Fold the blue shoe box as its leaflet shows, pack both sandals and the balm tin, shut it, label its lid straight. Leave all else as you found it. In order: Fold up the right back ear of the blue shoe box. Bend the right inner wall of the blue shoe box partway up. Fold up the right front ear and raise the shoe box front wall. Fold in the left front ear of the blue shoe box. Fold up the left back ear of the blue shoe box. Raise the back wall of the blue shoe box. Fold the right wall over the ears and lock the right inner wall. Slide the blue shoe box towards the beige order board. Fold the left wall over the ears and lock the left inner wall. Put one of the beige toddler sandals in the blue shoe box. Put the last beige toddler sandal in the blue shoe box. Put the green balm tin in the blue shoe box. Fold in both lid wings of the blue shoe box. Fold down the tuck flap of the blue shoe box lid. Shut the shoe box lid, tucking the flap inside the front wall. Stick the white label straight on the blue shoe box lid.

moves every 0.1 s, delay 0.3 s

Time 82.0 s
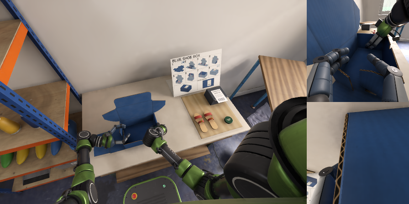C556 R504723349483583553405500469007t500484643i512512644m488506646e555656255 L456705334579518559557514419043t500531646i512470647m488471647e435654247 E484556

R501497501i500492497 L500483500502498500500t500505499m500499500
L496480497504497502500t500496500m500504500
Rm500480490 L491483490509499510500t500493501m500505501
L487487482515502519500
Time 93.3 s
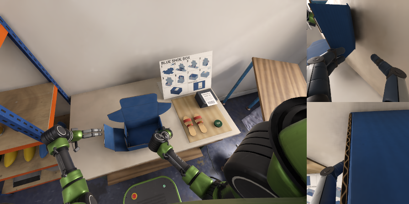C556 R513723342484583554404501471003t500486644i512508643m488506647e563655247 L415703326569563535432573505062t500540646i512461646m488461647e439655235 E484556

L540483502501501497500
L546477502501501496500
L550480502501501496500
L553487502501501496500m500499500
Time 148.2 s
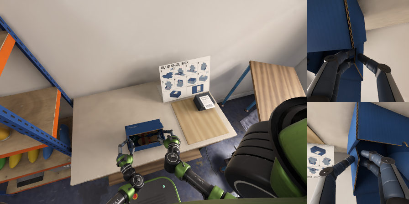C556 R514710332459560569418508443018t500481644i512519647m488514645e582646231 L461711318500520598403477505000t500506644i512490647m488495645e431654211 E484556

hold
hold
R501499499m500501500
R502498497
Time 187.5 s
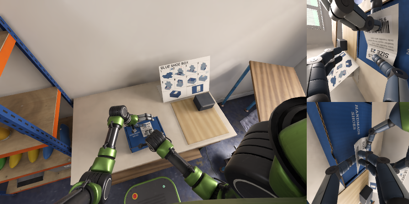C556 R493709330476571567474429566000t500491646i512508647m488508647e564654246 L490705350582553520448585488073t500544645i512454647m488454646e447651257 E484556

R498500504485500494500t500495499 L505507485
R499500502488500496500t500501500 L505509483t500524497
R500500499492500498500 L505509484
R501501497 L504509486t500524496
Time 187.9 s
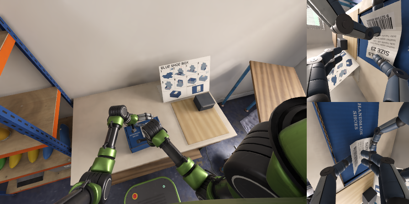C556 R493710331482584551470445578017t500482645i512516647m488515647e556656253 L490705350582553520448585489075t500546645i512454647m488454646e447652255 E484556

R503501495498501500500 L504509488
R503501494499501500500 L503509489t500525496
R503500494 L503510490
hold
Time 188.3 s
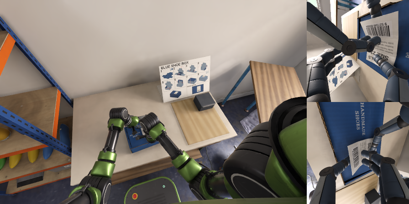C556 R493710331485590541468456584017t500482645i512516647m488516647e552656257 L492705347582553521447584490075t500546645i512454647m488454646e447653251 E484556

R501500497 L502510491
hold
hold
hold
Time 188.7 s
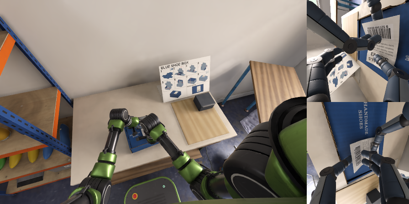C556 R493710329485590541468457584016t500483645i512516647m488516647e552656256 L492705346582553521447584490075t500547645i512454647m488454646e447653250 E484556

hold
R501500496
R503500492
R504499489501499499500
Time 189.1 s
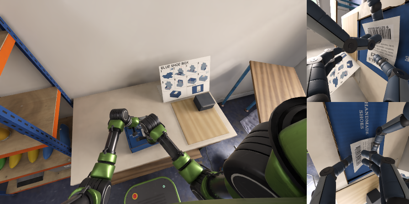C556 R494711329485590541468457584016t500483645i512516647m488516647e553656256 L492705345582553521447584490075t500547645i512454647m488454646e447653250 E484556

R505499487503499500500
R505499486506500501500
R507499483509500503500 Lt500525497
R511501474515500506500
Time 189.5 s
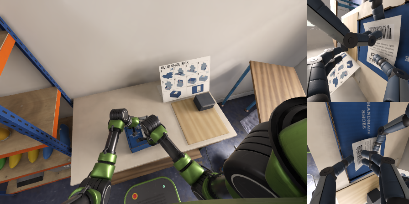C556 R494710327485590541468457584016t500483645i512516647m488516647e554656255 L492705345582553521447584490075t500547645i512454647m488454646e447653250 E484556

R515505465520499509500
R515516467524499510500 L502509493
R511526477526499511500 L502508493
R505534490525500510500 L502507493t500525496
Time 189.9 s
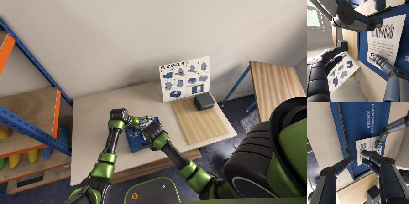C556 R496710322483585549469448580016t500483645i512516647m488516647e562655248 L492705345582553521447584490075t500547646i512454647m488454646e447653250 E484556

R501536498521500509500 L501507494
R498528503514499506500
R497517505 Lt500523496
R497507504
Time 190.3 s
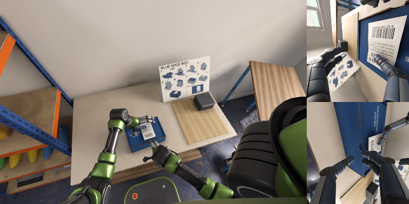C556 R500717314474565571477424561016t500483645i512516647m488516647e580649239 L492705346582554521447584490077t500548646i512454647m488454646e447653251 E484556

Lt500522496
hold
hold
Ri500500499 Lt500521496
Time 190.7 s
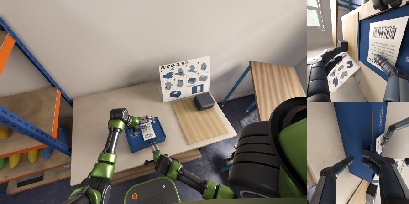C556 R499724315470554578481416551016t500483645i512516647m488516647e582649240 L492704345582553521448585490077t500549646i512454647m488454646e447653250 E484556

hold
R499500501
hold
Ri500500501 Lt500520497
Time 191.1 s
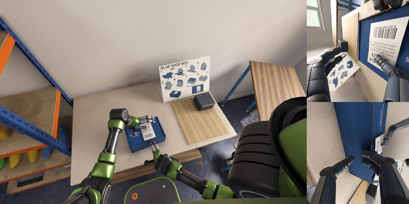C556 R499725316470554578480416551016t500483645i512516647m488516647e582649240 L492704345582553521448585490077t500549646i512454647m488454646e447653250 E484556

Rm500501500
hold
Lt500519497
L501507493
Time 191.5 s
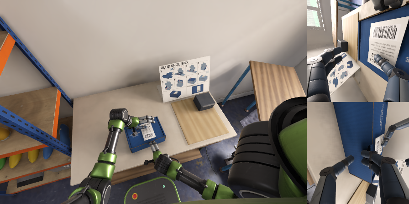C556 R499725316470555578480416551016t500483645i512516646m488515647e582649240 L492705345582553521448585490077t500549645i512454647m488454646e447653250 E484556

R501500500i500502500 L505507487
R501500500500499500500 L508506480
Rm500502500 L511507474t500518497
L511507471498499499500
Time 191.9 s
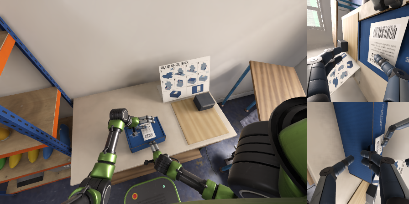C556 R499725316470555578480416551015t500483645i512515647m488515646e582649240 L492705345582553521448585490077t500548645i512454647m488454646e447653250 E484556

Ri500502501 L511507470
Rm500502501 L510507470t500516498
L510507471t500515498
Ri500502501 L509507473
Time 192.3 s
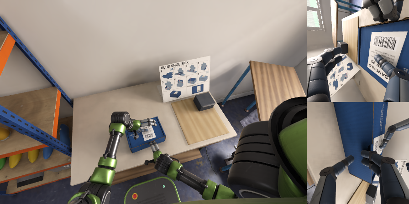C556 R499725316469555578480416551016t500483645i512515646m488516646e582649239 L495705340582554521447584489078t500550645i512454647m488454646e447654245 E484556

R500500500 L507507479t500514499
L504506486t500513499
L502506492
Rm500501501 Lt500513499
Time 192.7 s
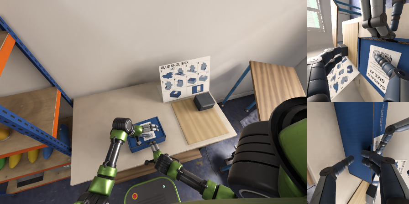C556 R499725316469555578480416551016t500483645i512516647m488516646e582649240 L498705331582554521448584489078t500550645i512454647m488454646e447655237 E484556

hold
Lt500512499
hold
R500500500t500496500i500506500m500506500 Lt500511499
R501500499t500488500i500517500m500516500 L501501497
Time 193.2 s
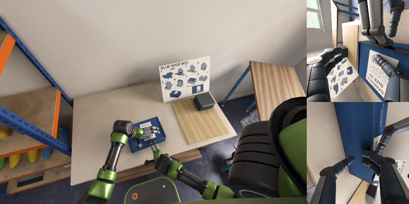C556 R500725316469554578480416551016t500483645i512516647m488516647e582648240 L499705329582553521448584489078t500549645i512454647m488454646e446656235 E484556

R501499497t500480500i500528499m500524500 L500497498t500511500
R502496493t500483500i500530499m500530499 L500491499
R504490491500500500500t500489500i500526498m500526498 L497485499t500508500
R509474493499499499500i500518498m500518498 L485480496t500504499
R516459498498498498500i500500501m500501500 L471476493t500495500
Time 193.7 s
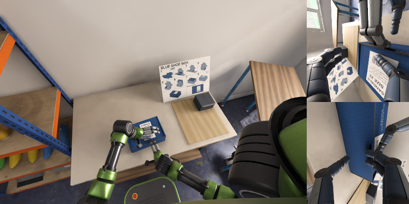C556 R500725315469555578480416551045t500468646i512531646m488530647e582648239 L499704329582553521448584488080t500552646i512454647m488454646e446656234 E484556

R526456511496497498500i500491502m500491502 L455477489t500491500
R534464523494495497500i500488502m500489502 L446479488t500491500
R540472533493494496500m500492501 L439483489t500494500
R542475537492493496500 L435487491
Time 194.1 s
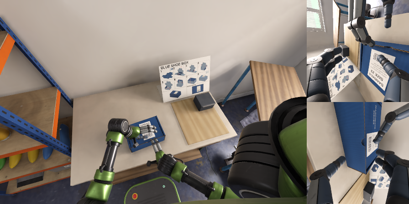C556 R503715313469556577478417552070t500461646i512548645m488548645e587646236 L493698327582553520448585488084t500555645i512454647m488454646e446656232 E484556

R545476540492493496500 L434492493
R547475542491492495500 L439496494
R542479537492493496500 L452498495
R528486524 L471500497
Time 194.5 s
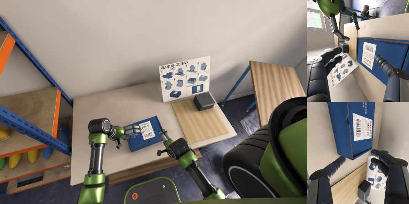C556 R515707323466563570472422556061t500461646i512539647m488539647e573645222 L476693324582553520448585488076t500548645i512454647m488454646e444656229 E484556

L488500498
hold
hold
hold
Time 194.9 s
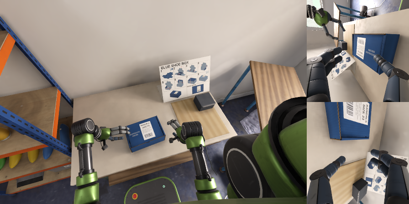C556 R529699335463571560464429561060t500461646i512539647m488538647e555650226 L458692322582553520449585488076t500548645i512454647m488454646e444656229 E484556

hold
hold
L501500501
hold
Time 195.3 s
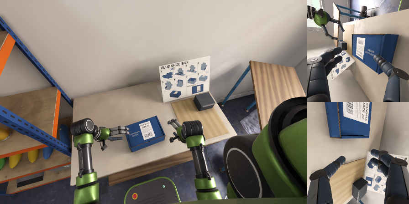C556 R529699336464571561464429561060t500461646i512539647m488538647e555651227 L458692322582553520448585488076t500548645i512454647m488454646e444656230 E484556

L501500500
hold
hold
hold
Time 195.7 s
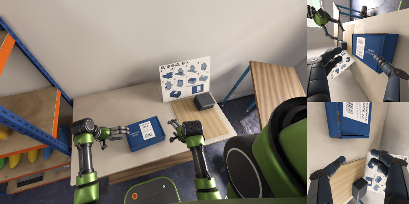C556 R529699336464571561464429561060t500461646i512539647m488538647e555651227 L458692322582553520448585488076t500548645i512454647m488454646e444656230 E484556

hold
hold
hold
hold
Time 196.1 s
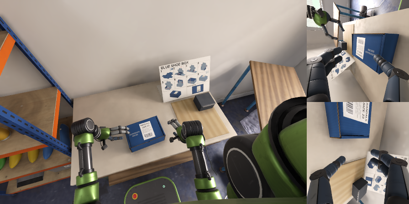C556 R529699336464571561464429561060t500461646i512539647m488538647e555651227 L458692322582553520448585488076t500548645i512454647m488454646e444656230 E484556

hold
hold
hold
hold
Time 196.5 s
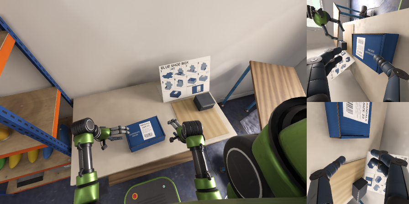C556 R529699336464571561464429561060t500461646i512539647m488538647e555651227 L458692322582553520448585488076t500548645i512454647m488454646e444656230 E484556

done
